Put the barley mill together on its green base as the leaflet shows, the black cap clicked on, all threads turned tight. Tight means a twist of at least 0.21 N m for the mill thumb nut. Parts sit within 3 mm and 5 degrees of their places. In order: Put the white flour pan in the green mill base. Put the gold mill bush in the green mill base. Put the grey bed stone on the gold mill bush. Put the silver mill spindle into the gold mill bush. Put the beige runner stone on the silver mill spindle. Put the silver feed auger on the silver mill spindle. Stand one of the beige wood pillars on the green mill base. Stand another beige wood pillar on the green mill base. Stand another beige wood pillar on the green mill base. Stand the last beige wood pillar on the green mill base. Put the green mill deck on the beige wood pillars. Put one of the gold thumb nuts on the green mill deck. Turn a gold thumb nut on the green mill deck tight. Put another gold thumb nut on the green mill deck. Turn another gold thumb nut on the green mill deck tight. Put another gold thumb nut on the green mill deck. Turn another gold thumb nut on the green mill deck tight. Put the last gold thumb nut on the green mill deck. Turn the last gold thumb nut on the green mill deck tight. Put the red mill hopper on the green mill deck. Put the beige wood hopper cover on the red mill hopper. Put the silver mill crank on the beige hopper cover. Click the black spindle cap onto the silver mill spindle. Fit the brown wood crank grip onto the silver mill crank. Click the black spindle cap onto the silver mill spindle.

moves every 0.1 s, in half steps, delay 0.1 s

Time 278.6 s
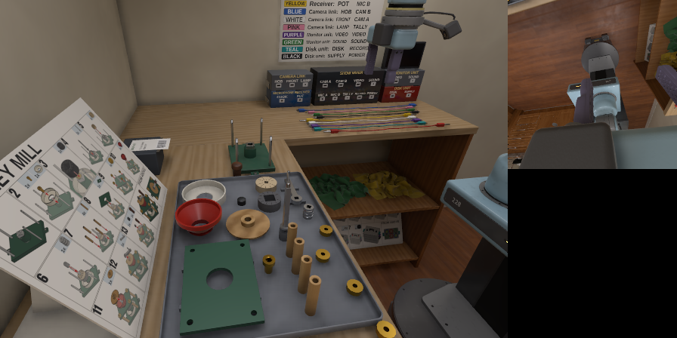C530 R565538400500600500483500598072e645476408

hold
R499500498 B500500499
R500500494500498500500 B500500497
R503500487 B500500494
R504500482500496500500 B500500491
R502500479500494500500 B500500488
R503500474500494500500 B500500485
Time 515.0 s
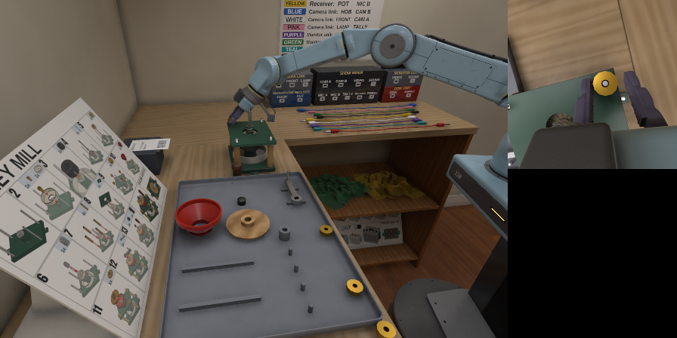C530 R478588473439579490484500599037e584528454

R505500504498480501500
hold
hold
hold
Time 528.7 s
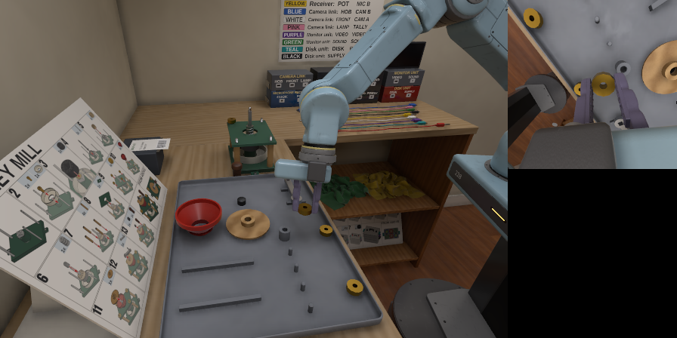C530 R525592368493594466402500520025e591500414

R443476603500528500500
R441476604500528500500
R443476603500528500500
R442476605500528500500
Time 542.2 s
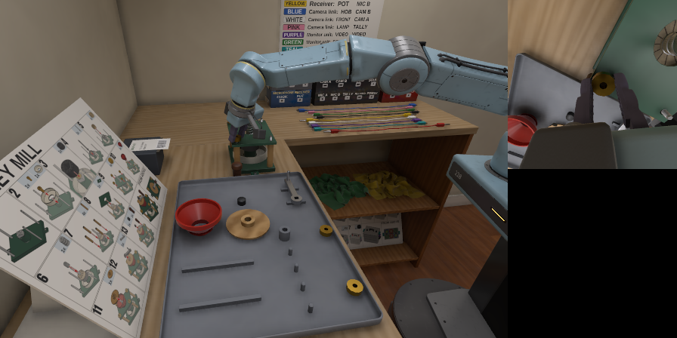C530 R483588438474594523566499575026e576533417

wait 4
R497502499498500501511
hold
R498500501
hold
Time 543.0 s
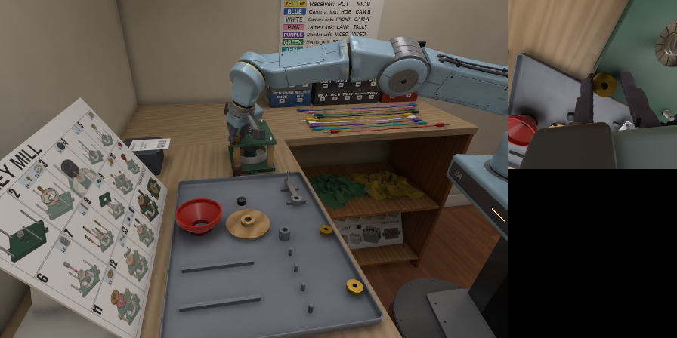C530 R482588438474594523566500575033e576534417

R501498497500486500500
R503500494500448500500
R506500490500418500500
R509500491501410502500
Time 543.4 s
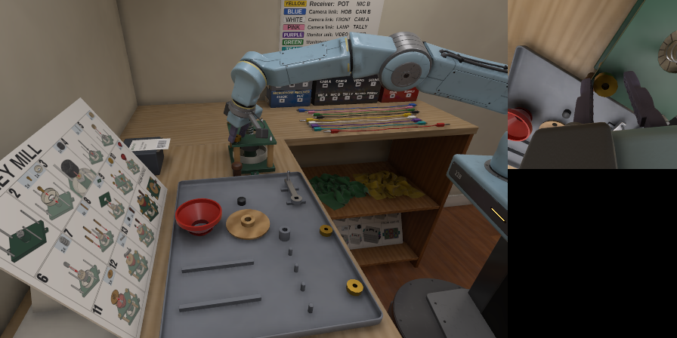C530 R482588437471594518552500585037e577529418

R511500491500412500500
R513498495500414500500
R512498500500416500500
R511502503500418500500
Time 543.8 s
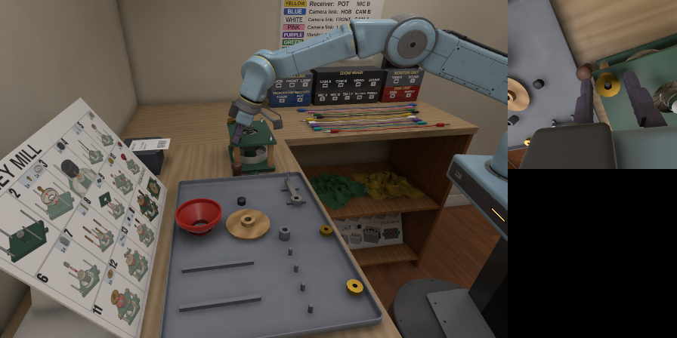C530 R485588436466594496488500599037e581521428

R509502504498418501500
R508500507498418501487e492560555
R507500508500440500500e493558541
R504502507500474500500
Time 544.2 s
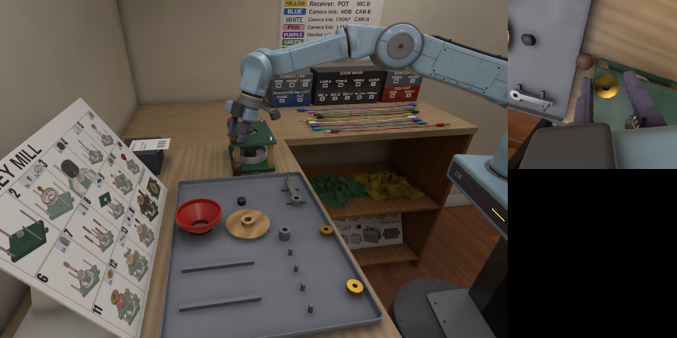C530 R487588436474594476432500574035e580528440

R502500499
hold
R498500497499522498497
R493500495499556498500e509450467
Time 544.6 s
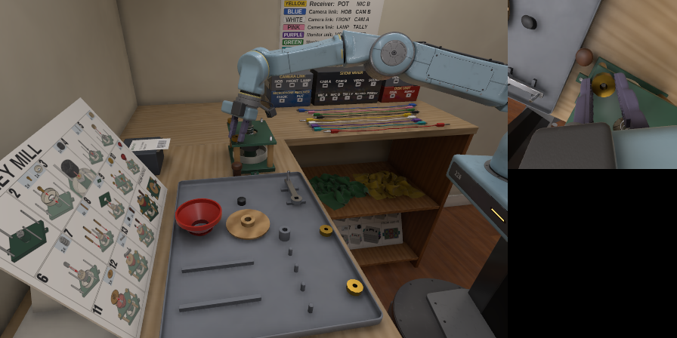C530 R487588437477594473424500565026e579532442

R491500496500578500500e508438448
R490500499500586500500
R490500499500586500500
R489500501500588500500
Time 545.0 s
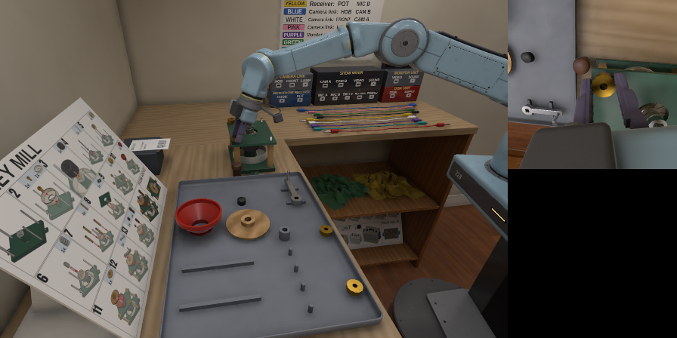C530 R485588437467594487464501593026e581522434

R490500503500588500500
R490500503500586500500
R491500505500586500500
R492500507500584500511
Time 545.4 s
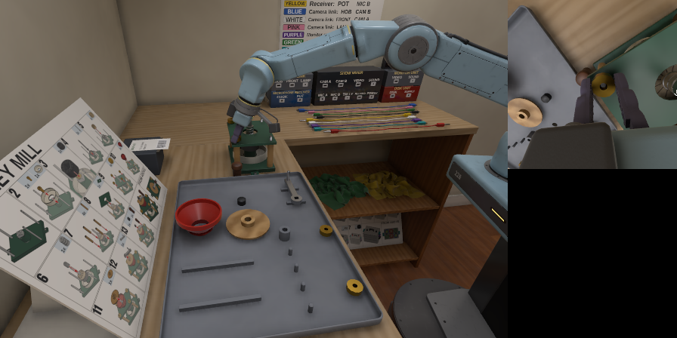C530 R483588437466594510528500596026e579523421

R494500506500560500500
R497500502
R498500501500506500500
R500500500500500500500
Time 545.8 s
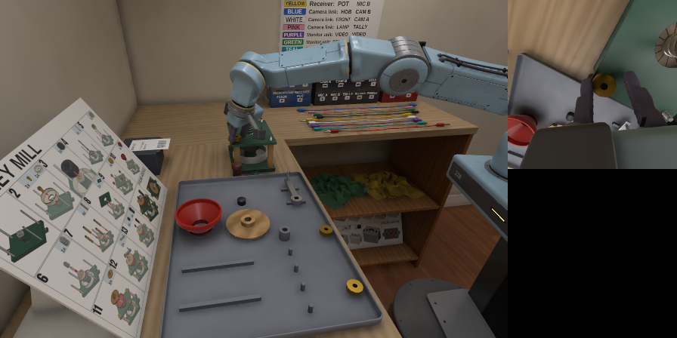C530 R482588438474594523565500576037e576533417

R503500496500472500500
R503498489500432500500
R507498487500412500500
R510500492500412500500
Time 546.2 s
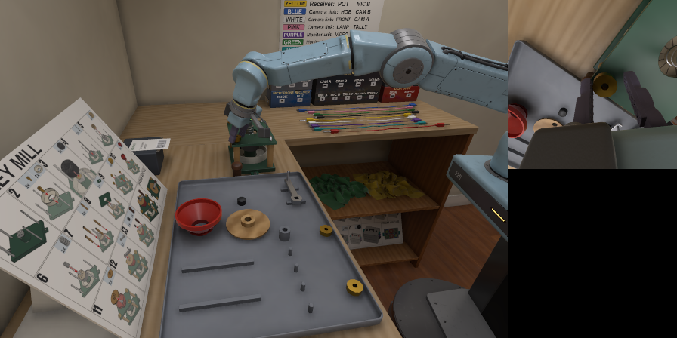C530 R483588437469594516546500589037e578528418

R513500495498414501500
R512498498498414501500
R512500500500416500500
R510502501500416500500
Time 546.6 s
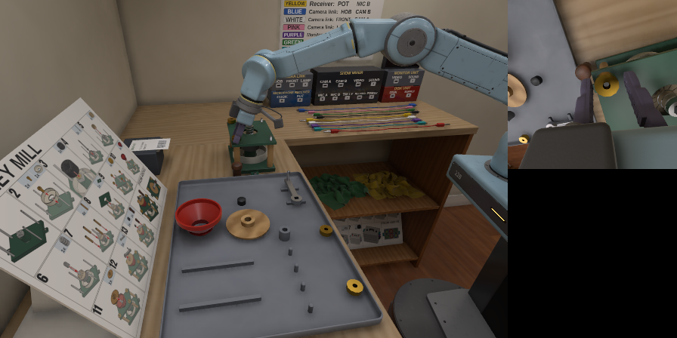C530 R485588436466594494483500598037e581521429

R509502504500418500500e494546556
R507500508498424501487e493564550
R505500509498456501500e492544527
R502500503500484500500
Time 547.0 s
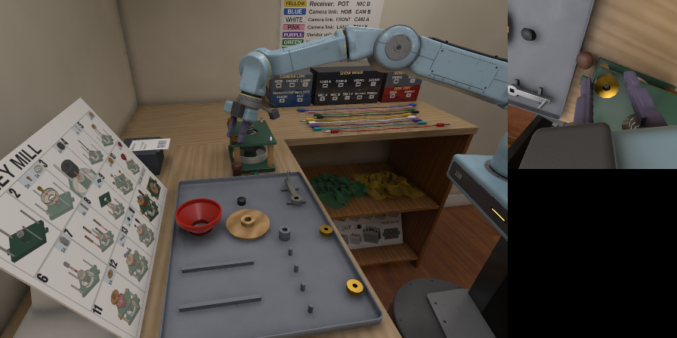C530 R487588436475594475429500570036e580530441

hold
R499498498500506500500
R495498496500536500496e506464485
R493500495500566500500e509442463
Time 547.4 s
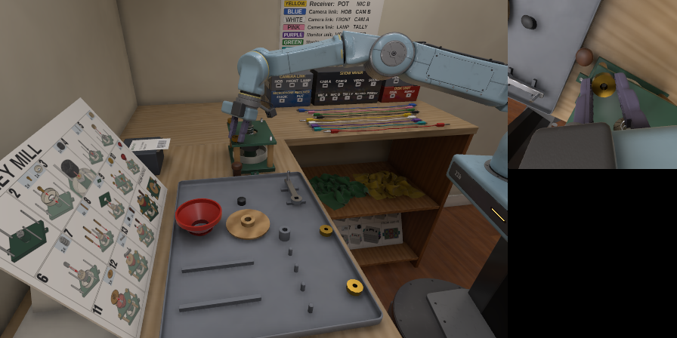C530 R487588437477594474425500566026e579532442

R492498498500580500500e508444448
R490498499500586500500
R491498500500586500500
R490498503500584500500
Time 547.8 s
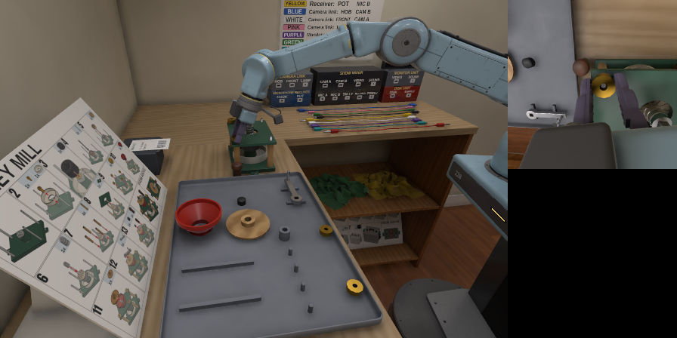C530 R485588437466594490472500596026e581522432

R490498503500588500500
R491498505500588500500
R492498507500584500500
R494498506500576500500
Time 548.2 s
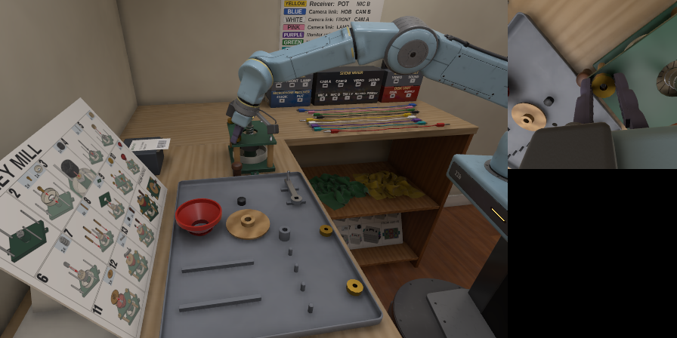C530 R483588437467594512535500594026e579524420

R495498503500546500500
R498498501501516502500
hold
hold
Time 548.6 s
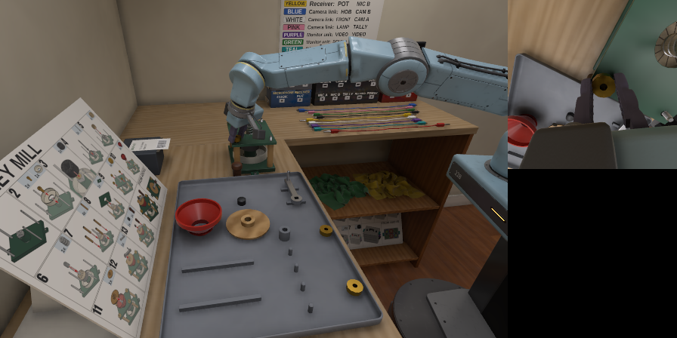C530 R482588438474594523566500575026e576534417

hold
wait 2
R501496497
hold
hold
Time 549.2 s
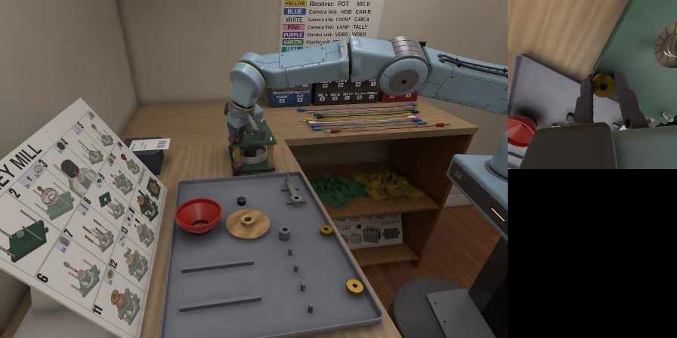C530 R482588438474594523566500575026e576533417

R499496498500500500511
hold
hold
hold
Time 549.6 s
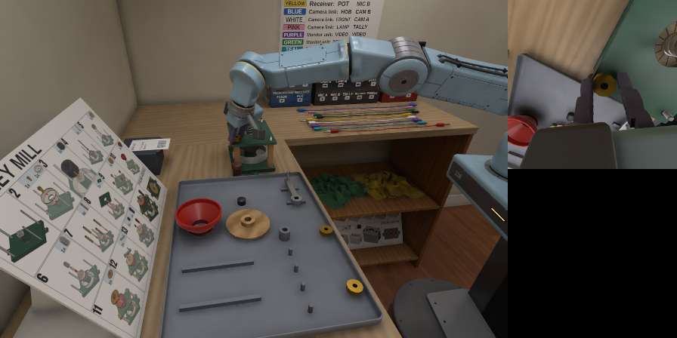C530 R482588438474594523566500575034e576533417

R502502499500492500500
R503502494500456500500
R506500490500422500500
R509498491500410500500
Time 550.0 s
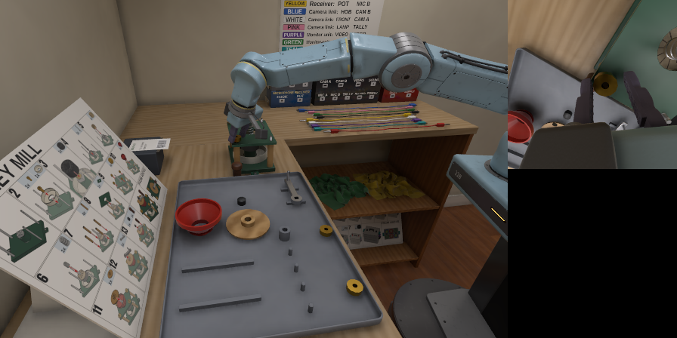C530 R482588437471594519555500584037e577529417

R512500493500410500500
R511500496500412500500
R512498500498416501500
R512500500499418498500
